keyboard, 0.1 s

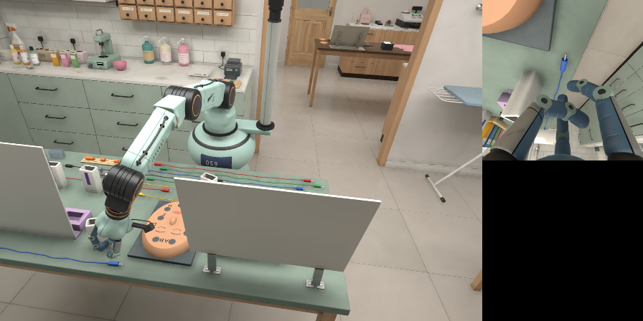R -350 680 580, -34 94 1, -40 -13 -91, 25, tips 0 28 102, 15 8 146, -15 8 147. Base. Camera 755, 2 54 84, 100 -4 0

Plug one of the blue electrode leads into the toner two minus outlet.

> f1 k1 e4
